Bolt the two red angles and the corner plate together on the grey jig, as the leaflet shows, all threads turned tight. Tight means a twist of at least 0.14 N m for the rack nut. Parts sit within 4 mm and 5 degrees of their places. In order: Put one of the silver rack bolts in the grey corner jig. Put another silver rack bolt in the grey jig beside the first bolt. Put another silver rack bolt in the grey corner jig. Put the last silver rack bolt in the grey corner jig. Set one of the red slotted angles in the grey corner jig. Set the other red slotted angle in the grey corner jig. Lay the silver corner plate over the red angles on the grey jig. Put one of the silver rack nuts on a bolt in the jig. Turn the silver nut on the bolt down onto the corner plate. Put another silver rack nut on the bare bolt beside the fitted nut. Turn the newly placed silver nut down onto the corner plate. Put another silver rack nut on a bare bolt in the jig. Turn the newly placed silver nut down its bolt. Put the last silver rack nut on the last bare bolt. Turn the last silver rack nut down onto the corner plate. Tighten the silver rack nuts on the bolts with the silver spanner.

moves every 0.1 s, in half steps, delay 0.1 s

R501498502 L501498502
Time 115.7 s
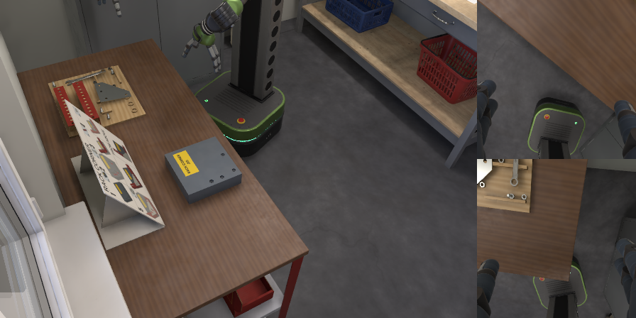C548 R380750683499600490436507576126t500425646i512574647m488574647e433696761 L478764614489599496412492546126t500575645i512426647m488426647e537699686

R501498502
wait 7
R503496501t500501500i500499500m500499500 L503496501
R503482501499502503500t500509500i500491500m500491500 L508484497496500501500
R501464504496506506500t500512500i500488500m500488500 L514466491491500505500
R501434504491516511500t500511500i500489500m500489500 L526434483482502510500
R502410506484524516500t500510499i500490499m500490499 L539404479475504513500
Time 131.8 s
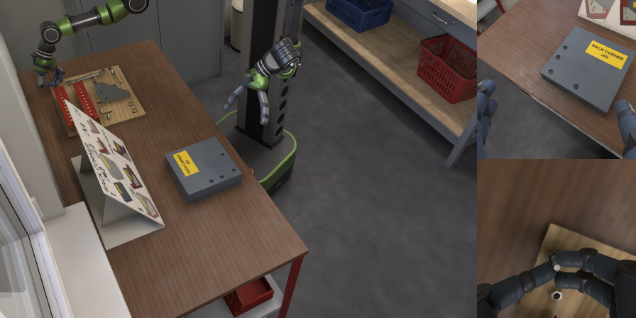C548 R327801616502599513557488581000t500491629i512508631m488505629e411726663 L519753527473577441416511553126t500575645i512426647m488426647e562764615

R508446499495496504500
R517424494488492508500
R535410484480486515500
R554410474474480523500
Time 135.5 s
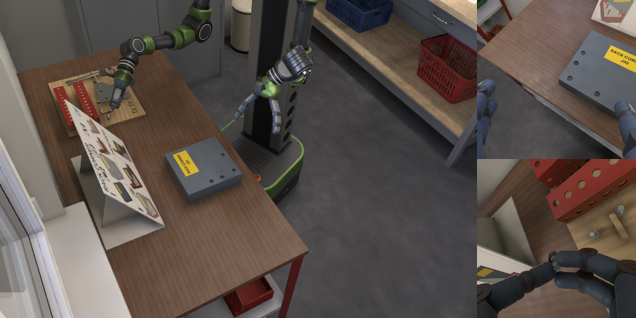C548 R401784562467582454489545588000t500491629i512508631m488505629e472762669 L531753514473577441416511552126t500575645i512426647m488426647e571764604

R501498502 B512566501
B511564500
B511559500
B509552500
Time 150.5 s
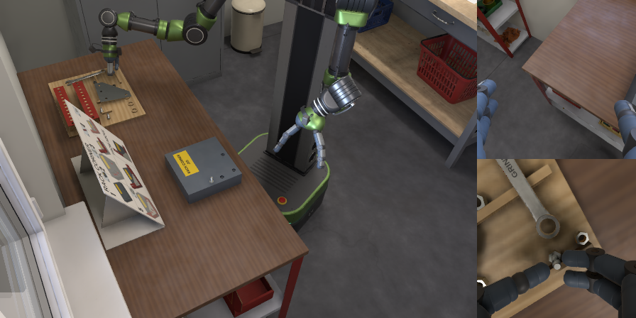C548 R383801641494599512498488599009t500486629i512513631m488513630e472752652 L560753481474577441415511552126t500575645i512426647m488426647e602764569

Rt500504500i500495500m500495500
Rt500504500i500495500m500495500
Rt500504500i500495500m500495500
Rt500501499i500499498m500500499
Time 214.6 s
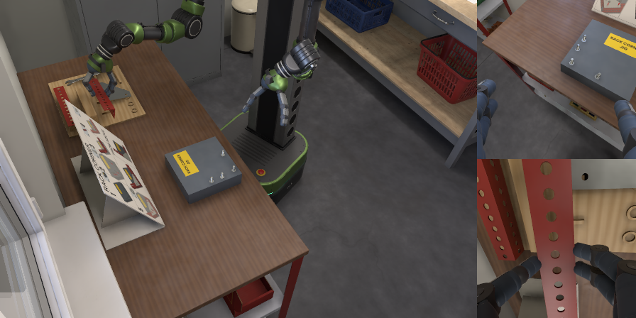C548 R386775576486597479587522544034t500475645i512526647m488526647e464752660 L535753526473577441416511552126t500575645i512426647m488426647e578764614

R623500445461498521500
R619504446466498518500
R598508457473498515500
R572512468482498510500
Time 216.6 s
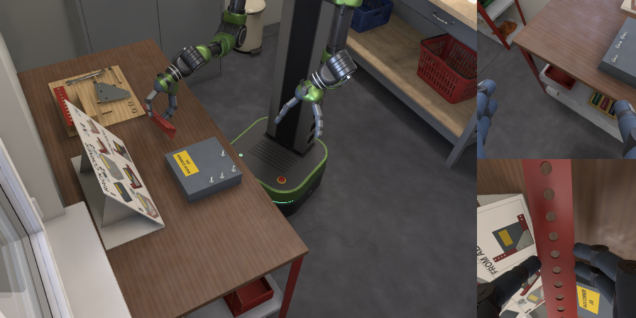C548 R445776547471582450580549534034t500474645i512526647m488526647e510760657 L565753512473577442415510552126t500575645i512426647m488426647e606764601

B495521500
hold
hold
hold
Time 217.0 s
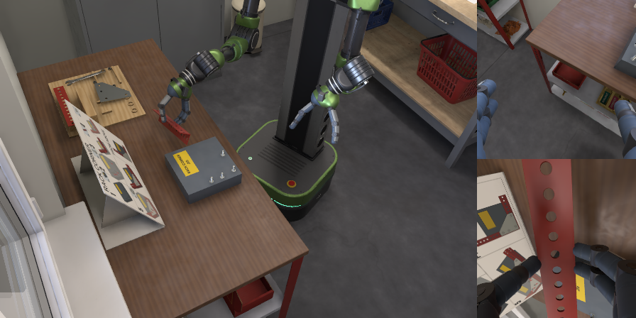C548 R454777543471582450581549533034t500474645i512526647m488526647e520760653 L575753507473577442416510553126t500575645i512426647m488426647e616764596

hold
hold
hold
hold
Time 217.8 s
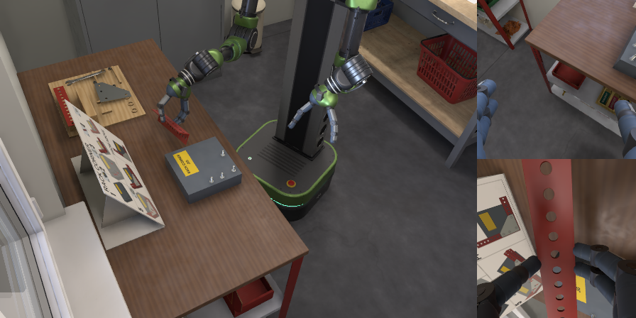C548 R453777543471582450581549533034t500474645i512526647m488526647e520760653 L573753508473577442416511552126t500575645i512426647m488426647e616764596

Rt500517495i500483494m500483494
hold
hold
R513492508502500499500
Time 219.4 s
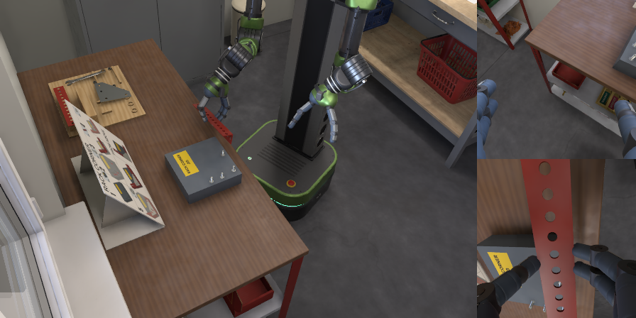C548 R491775545488595473587524544034t500474645i512525646m488525646e527758644 L573753508473577441416511552126t500575645i512426647m488426647e616764596

R538508372539498479500
R528514400530498484500
R520520432520500489500
R510516465511500494500
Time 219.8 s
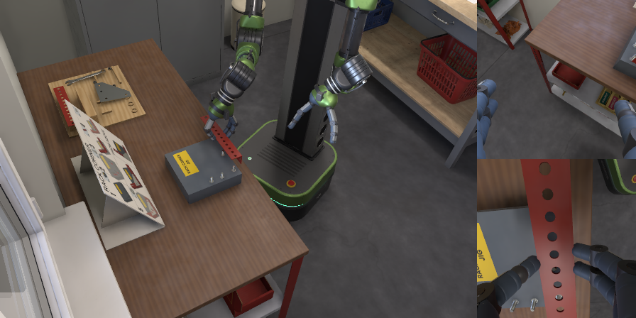C548 R499777526499600495588503548034t500474645i512525646m488525646e525741618 L573753508473577442416511552126t500575645i512426647m488426647e616764596

hold
hold
R500498500
hold
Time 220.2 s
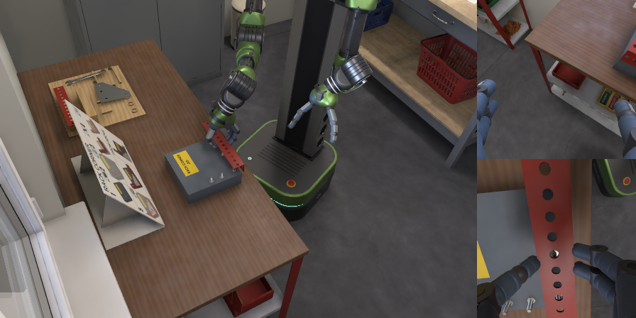C548 R501779519503600502588497548034t500474645i512525646m488525646e525736612 L573753508473577441416511552126t500575645i512426647m488426647e616764596

hold
R503504503497500503500
R505510503496500506500
R503518503496500506500
R501520502
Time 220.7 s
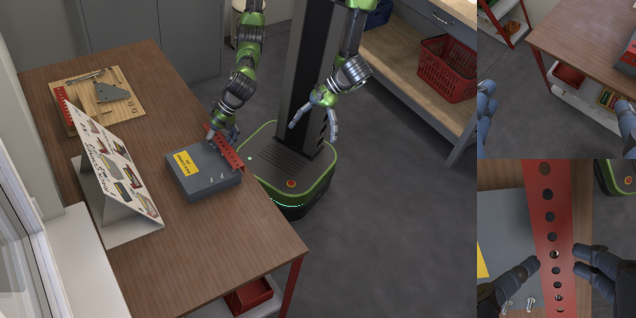C548 R501780519502600501588498548034t500474645i512525646m488525646e525736612 L573753508473577442416511552126t500575645i512426647m488426647e616764596

R496520501499500503500
R496516501
hold
hold
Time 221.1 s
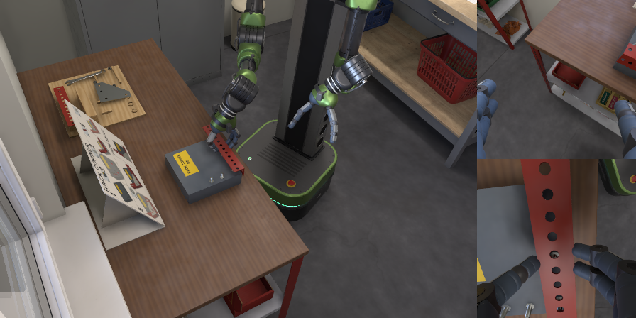C548 R501784519500600500588500548034t500474645i512525646m488525646e526737613 L573753508473577442416511552126t500575645i512426647m488426647e616764596

R499498503
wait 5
R499496504
hold
hold
hold
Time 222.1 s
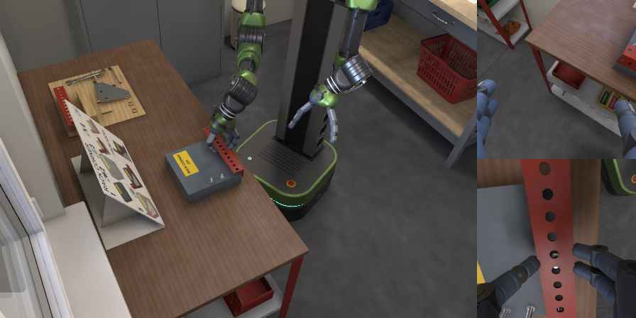C548 R501784519499600500588501548034t500474645i512525646m488525646e526737613 L573753508473577442416511552126t500575645i512426647m488426647e616764596

hold
R499498503
R499500504
R499502504
R499502504
R499504503
R499504503
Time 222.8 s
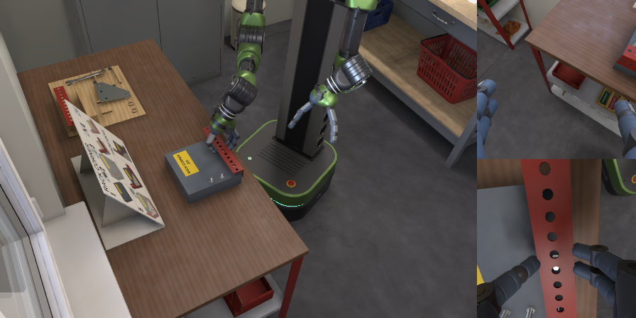C548 R500785519499600500588501548034t500474645i512525646m488525646e526737613 L573753508473577442416511552126t500575645i512426647m488426647e616764596

R499506503
R499506503
R499506503
R501506504
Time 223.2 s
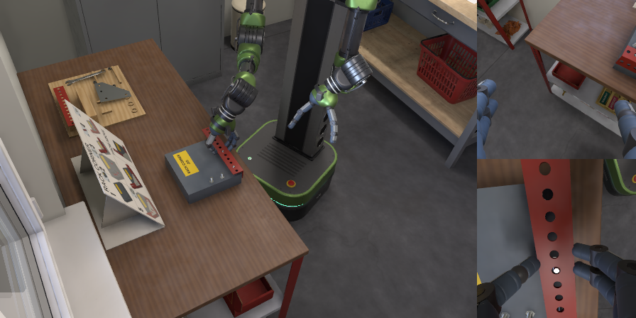C548 R500787519499600500588501548034t500474645i512525646m488525646e525737613 L573753508473577442416511552126t500575645i512426647m488426647e616764596

R501504504
R501502504
hold
R499498503
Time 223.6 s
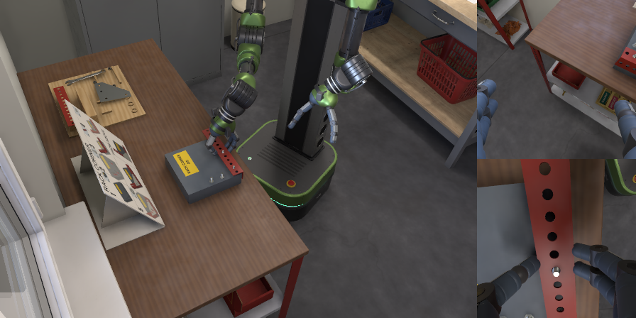C548 R500788519499600500588501548034t500474645i512525646m488525646e526737614 L573753508473577442416511552126t500575645i512426647m488426647e616764596

hold
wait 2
R501498504t500514496i500488497m500488497
Rt500505499i500496499m500496499
Rt500499500i500501500m500501500
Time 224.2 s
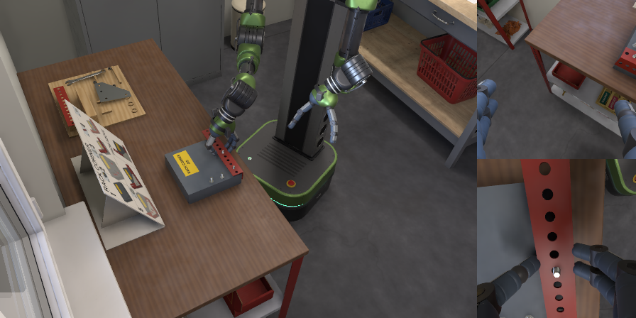C548 R500788519499600500588501548034t500473646i512525646m488525646e525737614 L573753508473577442416511552126t500575645i512426647m488426647e616764596

R499498503501498502500t500498500i500502500m500502500
R499498503t500497500i500503500m500503500
Rt500493500i500506500m500506500
R501500502500500500500i500506500m500506500
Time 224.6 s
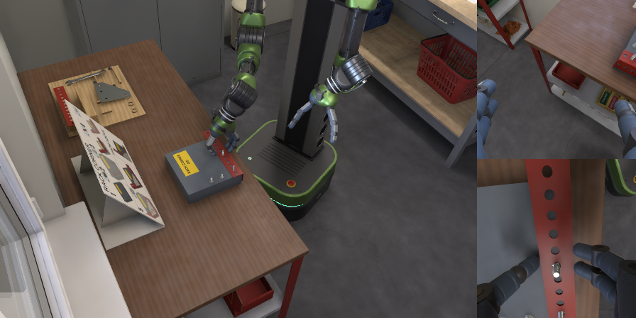C548 R500788519499600500587501549038t500472646i512527646m488527646e526737613 L574753508473577441416511552126t500575645i512426647m488426647e616764596

hold
hold
R499498504
R499496504
R499490504
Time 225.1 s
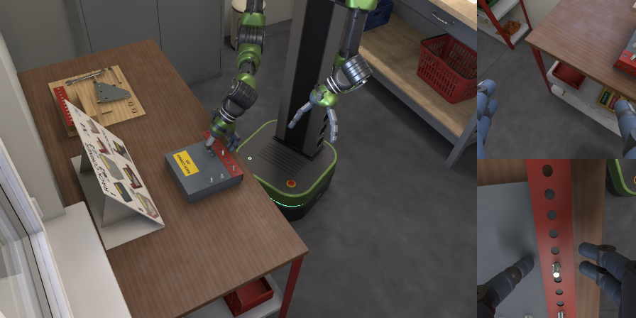C548 R500788519499600500587501549049t500466646i512533646m488533646e526737613 L573753508473577442416511552126t500575645i512426647m488426647e616764596

R499480504
R499466503
R501454502
R501452502
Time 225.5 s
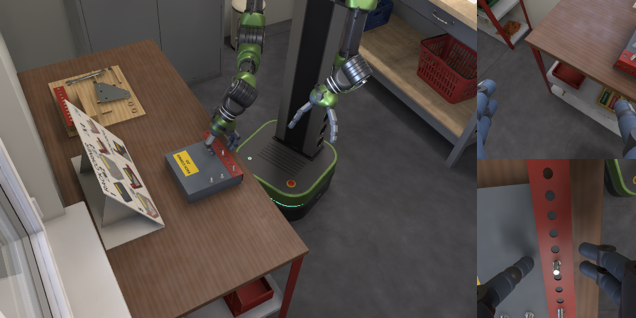C548 R500787519499600500587501549049t500466646i512533646m488533646e526737613 L573753508473577441416511552126t500575645i512426647m488426647e616764596

R501460504
R501474504
hold
R499492503
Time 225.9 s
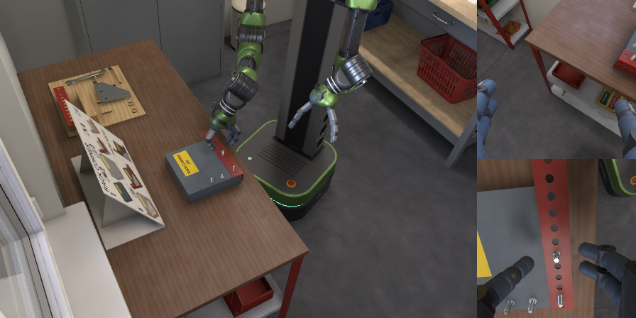C548 R500780519499600500587501549049t500466646i512533646m488533646e526737613 L574753508473577441416511552126t500575645i512426647m488426647e616764596

hold
hold
hold
R492490507496500501500
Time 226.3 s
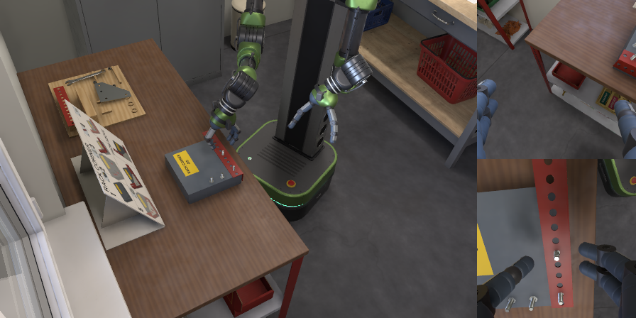C548 R500779519499600500587501549049t500466646i512533646m488533646e526737613 L573753508473577442416511552126t500575645i512426647m488426647e616764596

R479482513492500503500
R450478527484500508500
R423480542475500513500
R404486553466500518500
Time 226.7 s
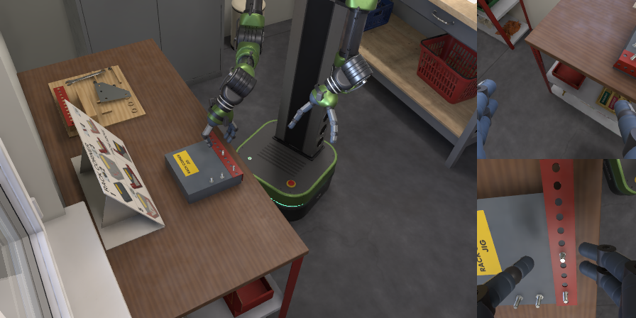C548 R496777520497600495587505548049t500466646i512533646m488533646e525739615 L574753508473577442416511552126t500575645i512426647m488426647e616764596

R393492559463502521500
R387496560459502524500
R383498562459502524500
R380500563459500524500
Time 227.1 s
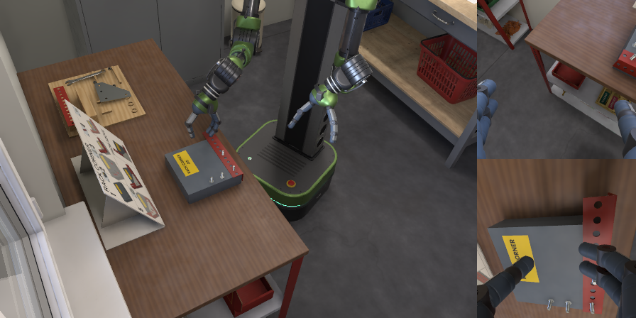C548 R480776528487596476586523545049t500466646i512533646m488533646e522749628 L573753508473577442416511552126t500575645i512426647m488426647e616764596

R378500564462500525500
R380502563465502522500
R385506559469502521500
R406510548477502514500
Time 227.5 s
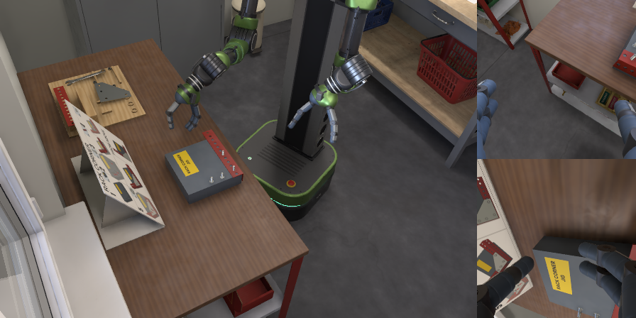C548 R461776536476588458583541539049t500466646i512533646m488533646e519757643 L573753508473577442416511552126t500575645i512426647m488426647e616764596

R432514535485500511500
R461512521492500507500
R483508512495500504500
R494502506
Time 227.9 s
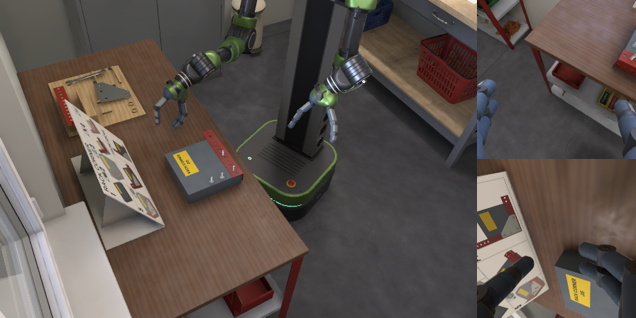C548 R451778541471583451580548535049t500466646i512533646m488533646e518759650 L573753508473577441416511552126t500575645i512426647m488426647e616764596

hold
hold
hold
B501497500
B506488500
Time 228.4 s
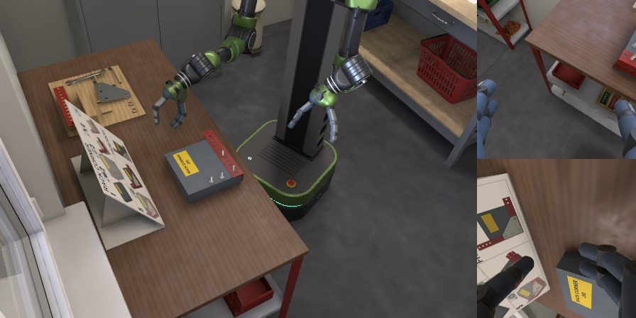C548 R450778541471582451580549534049t500466646i512533646m488533646e518759651 L573753508473577441416511552126t500575645i512426647m488426647e616764596

B512475500
B519462500
B523451500
B526444500
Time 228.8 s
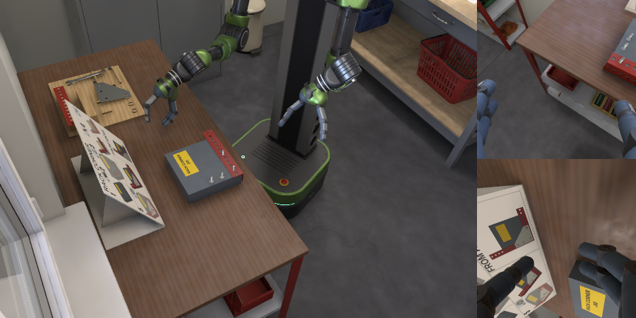C548 R439778544470582451580550534049t500466646i512533646m488533646e509759653 L562753511473577442416510553126t500575645i512426647m488426647e606764598

B527442499
B527444499
B525449500
B521457500
